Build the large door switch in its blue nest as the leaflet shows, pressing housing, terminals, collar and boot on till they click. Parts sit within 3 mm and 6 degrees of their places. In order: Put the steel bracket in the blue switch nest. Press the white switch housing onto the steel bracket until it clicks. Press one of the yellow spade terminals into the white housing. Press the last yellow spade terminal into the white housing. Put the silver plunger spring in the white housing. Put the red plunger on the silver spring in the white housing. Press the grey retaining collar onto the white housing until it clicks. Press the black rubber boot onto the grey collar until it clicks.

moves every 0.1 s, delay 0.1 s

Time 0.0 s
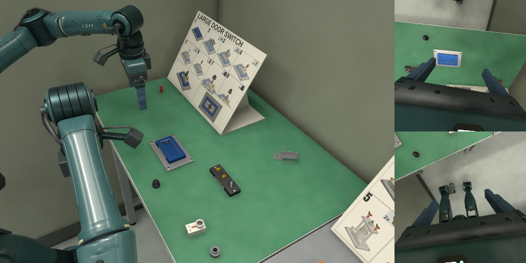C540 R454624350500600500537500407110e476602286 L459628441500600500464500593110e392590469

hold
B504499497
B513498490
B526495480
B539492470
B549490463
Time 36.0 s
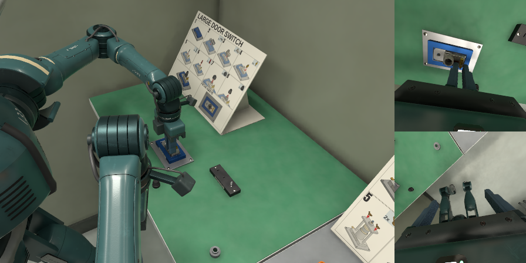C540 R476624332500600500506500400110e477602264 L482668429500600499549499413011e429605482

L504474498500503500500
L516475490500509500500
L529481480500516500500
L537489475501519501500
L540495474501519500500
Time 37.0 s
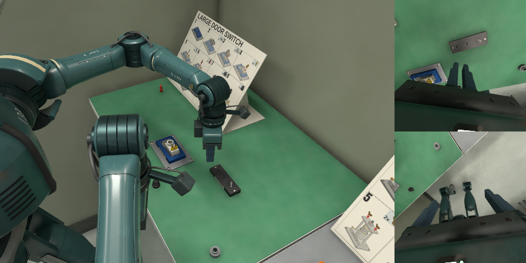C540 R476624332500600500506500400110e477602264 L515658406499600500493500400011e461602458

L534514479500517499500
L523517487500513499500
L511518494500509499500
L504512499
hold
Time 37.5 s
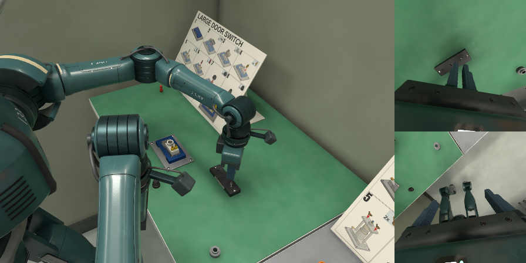C540 R476624332500600500506500400110e477602264 L526666399500600500472500404011e468606447

L500501500500500500500
hold
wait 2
L500506500
L500513499
L500515499
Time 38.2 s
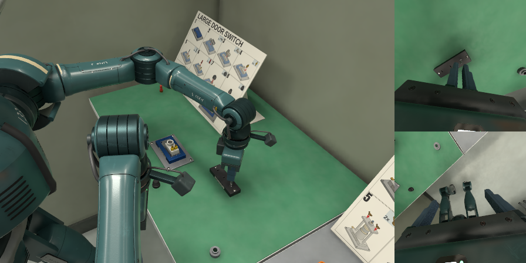C540 R476624332500600500506500400110e477602264 L526668399500600500472500404011e468608446

L501512499
L500507500
hold
hold
hold
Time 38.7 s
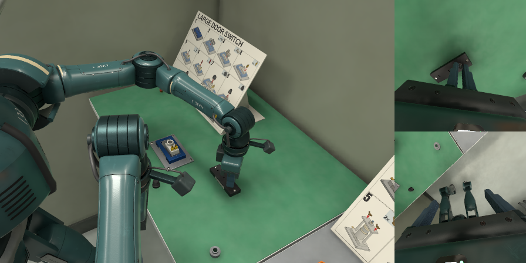C540 R476624332500600500506500400110e477602264 L526672399500600500472500404011e468609446

L500500500500500500489
hold
hold
hold
hold
hold
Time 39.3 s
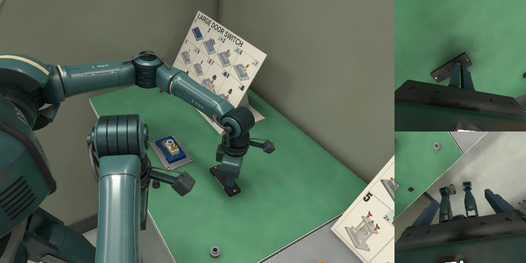C540 R476624332500600500506500400110e477602264 L526672399500600500472500404004e468609446

L500490500
L499480500
L495473504500502500500
L490472509500503500500
L479475517500504500500
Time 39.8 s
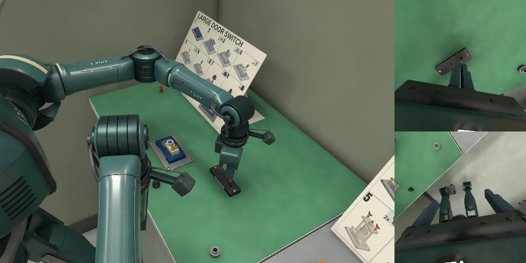C540 R476624332500600500506500400110e477602264 L524661401500600500469500405004e466604450

L469482525500506500500
L465490529500506501500
L464495530500506501500
L464497531500506501500
L463498532500506501500
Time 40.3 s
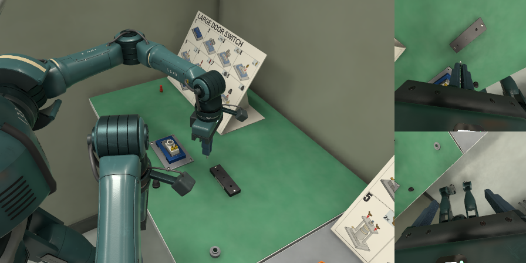C540 R476624332500600500506500400110e477602264 L505655417500600500459500409004e450602468

L462499532500506501500
L462501531500505500500
L464503529500505500500
L467504526500505501500
L476507519500504501500
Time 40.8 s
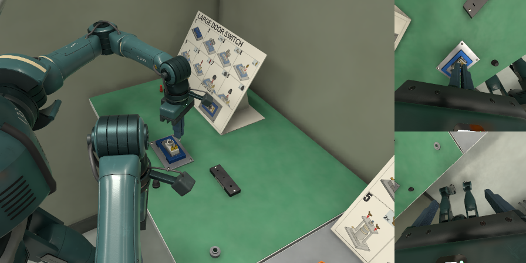C540 R476624332500600500506500400110e477602264 L487656432501600500451500413004e432602480

L486509511500503501500
L494508505
L498505501
hold
L500501500
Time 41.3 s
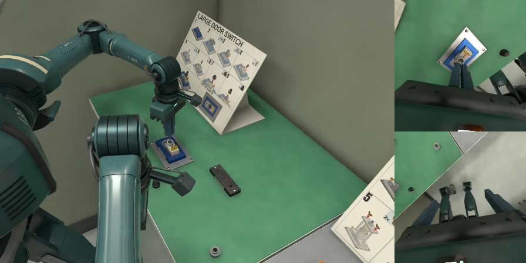C540 R476624332500600500506500400110e477602264 L481659436500600500448500415004e423603484

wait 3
L500501499
L500503499
L500505500
L500506500
L500506500
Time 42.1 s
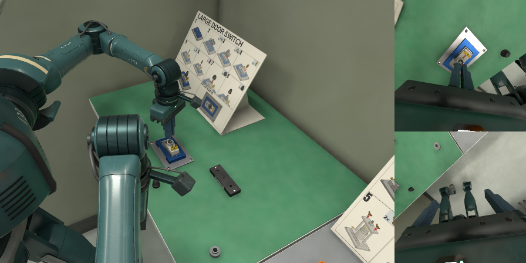C540 R476624332500600500506500400110e477602264 L481661436500600500448500415004e423604484

L500505500
L499505500
L499505500
L499505500
L500505500
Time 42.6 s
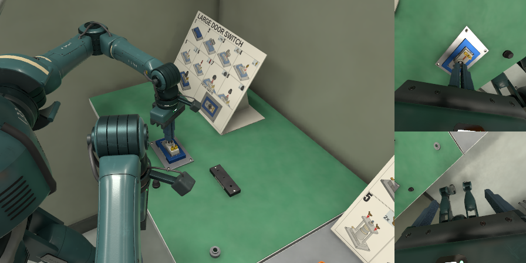C540 R476624332500600500506500400110e477602264 L481664436500600500448500415004e423605484

L500505500
L500506500e500496501
L500506500e500498500
L500505500
L500504501
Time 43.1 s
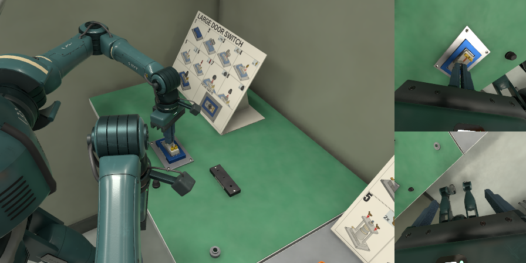C540 R476624332500600500506500400110e477602264 L481667436500600500448500415004e423604484

L500503501
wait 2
L500501501500500500521
L500500500
L500499500
L500497501
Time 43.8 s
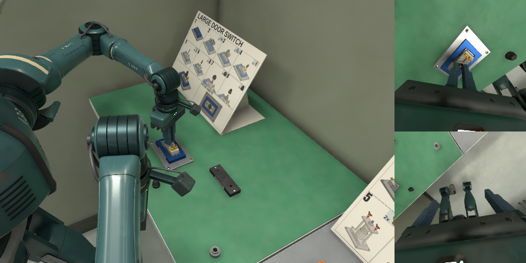C540 R476624332500600500506500400110e477602264 L481667436500600500448500415019e423604484

L500488504
L499480510
L496482527
L493489544
L491495552
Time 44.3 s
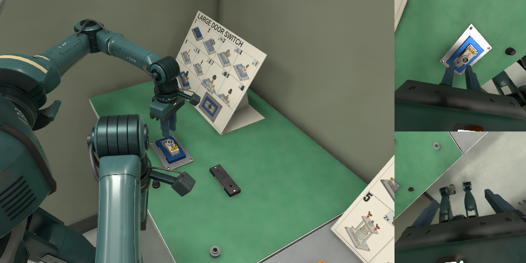C540 R476624331500600500506500400110e477602264 L480660442500600500448500415025e419603485

L491499553
L491500553
L491500553
L490501554
L490502553
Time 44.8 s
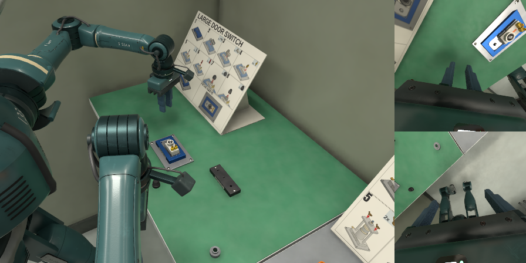C540 R476624332500600500506500400110e477602264 L475659471500600499448499415025e402602488

L490502554
L490502554
L490502553
L491503552
L492508550
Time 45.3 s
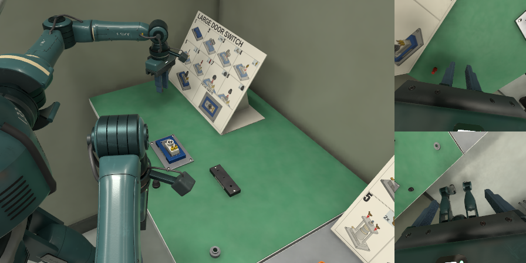C540 R476624332500600500506500400110e477602264 L469660504500600499448499415025e397602488

L493512545
L495516532
L497517517
L499511506
hold
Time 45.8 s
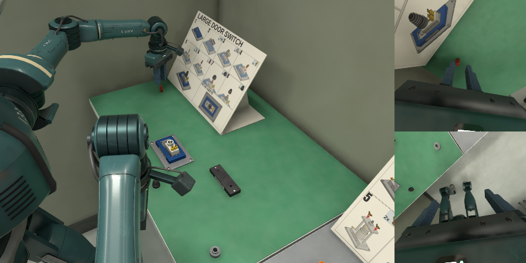C540 R476624332500600500506500400110e477602264 L466667522500600499448499415025e401603488

hold
L500500500
hold
hold
L500506502
L500512504
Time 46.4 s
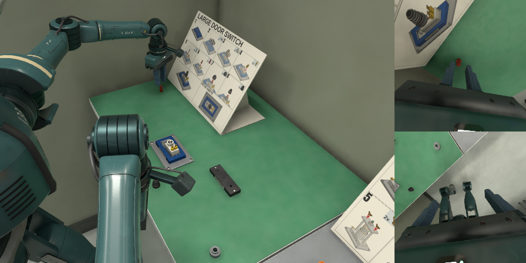C540 R476624331500600500506500400110e477602264 L466669522500600500448500415025e401603488

L500514503
L500511501
L500506500
L500502500
hold
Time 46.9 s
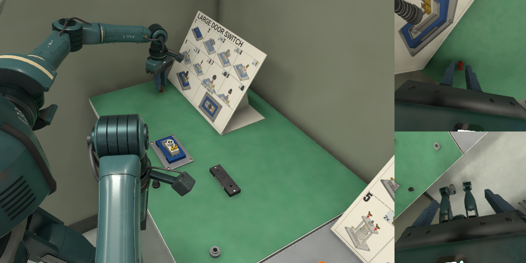C540 R476624332500600500506500400110e477602264 L466673523500600500448500415025e402604488

hold
L500500500500500500474
hold
hold
hold
hold
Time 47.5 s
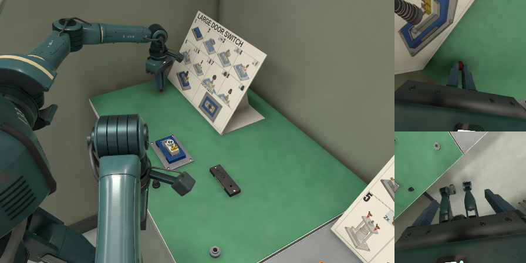C540 R476624332500600500506500400110e477602264 L466673523500600500448500415008e402604488

hold
L500494499
L501482497
L502473488
L504470476
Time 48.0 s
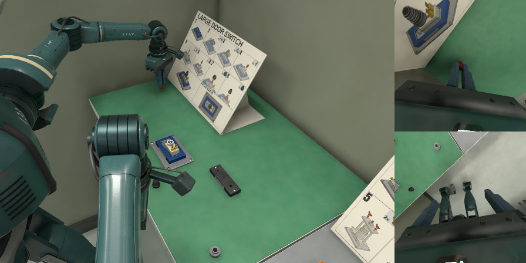C540 R476624332500600500506500400110e477602264 L467667521500600500448500415008e400603488

L506474465
L508482456
L508489452
L508493451
L508495451
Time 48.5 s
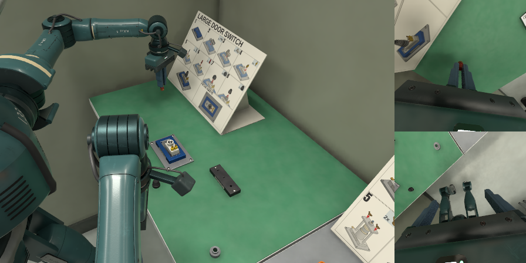C540 R476624332500600500506500400110e477602264 L471657497500600501448500415008e396601488

L508497450
L508498450
L509499451
L510499452
L511499452
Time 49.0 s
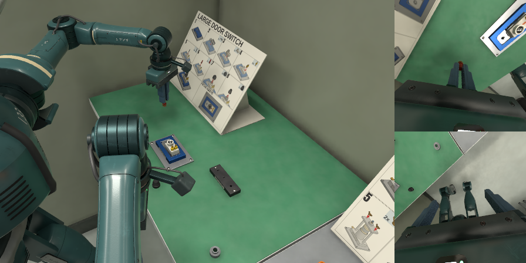C540 R476624332500600500506500400110e477602264 L475656473500600500448500415008e400602488

L510499452
L509500451e528502498
L508501452e529501496
L508503452e531502494
L506506461
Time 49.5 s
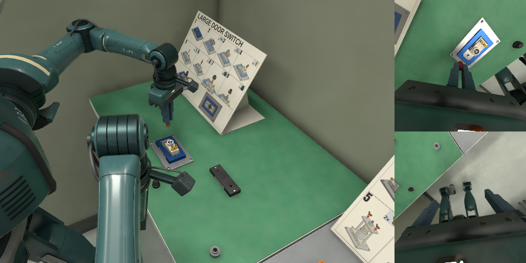C540 R476624332500600500506500400110e477602264 L480656443500600500448500415008e418604485

L505508473
L503507486
L501504495
L500502499
hold
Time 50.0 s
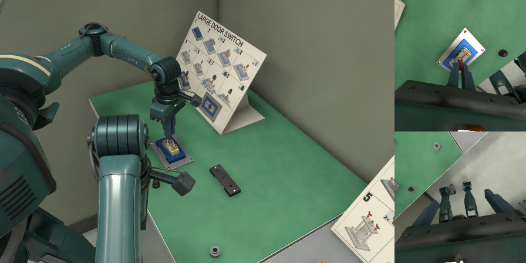C540 R476624332500600500506500400110e477602264 L481659435500600500448500415008e424605484

L500501501
hold
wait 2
L500501500
L500503502
L500505503
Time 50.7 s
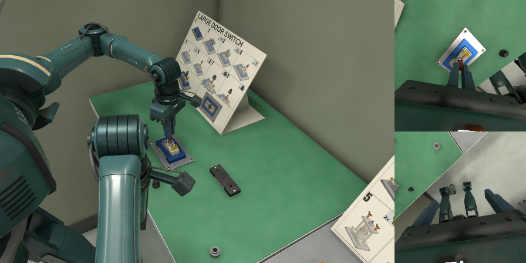C540 R476624332500600500506500400110e477602264 L481660436500600500448500415008e423605484

L500505502
L500505500
L500506500
L500506500
L499506500
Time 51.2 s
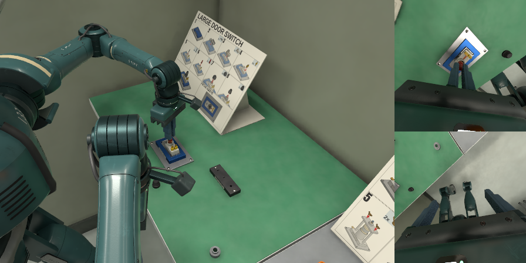C540 R476624331500600500506500400110e477602264 L481662436500600500448500415008e423606484

L500509500
L500510501
L500505501
hold
hold
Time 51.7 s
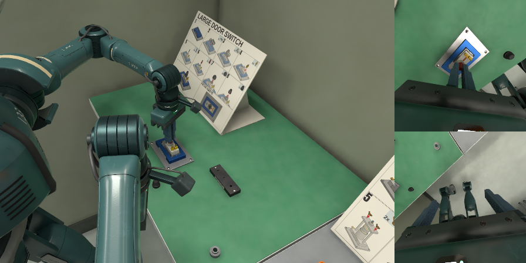C540 R476624331500600500506500400110e477602264 L481665436500600500448500415008e423607484

hold
L500501500500500500535
L500500501
L500499501
L500496500
L501485498
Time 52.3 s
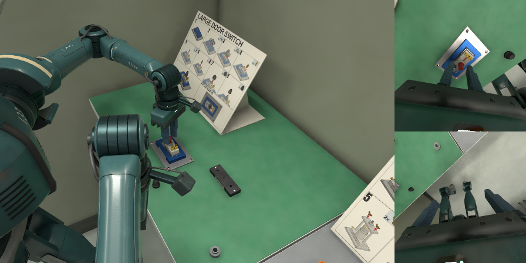C540 R476624332500600500506500400110e477602264 L481664436500600499448500415039e423607484

L503476494
L508480478
L515489461
L518496453e545499479
L519498452
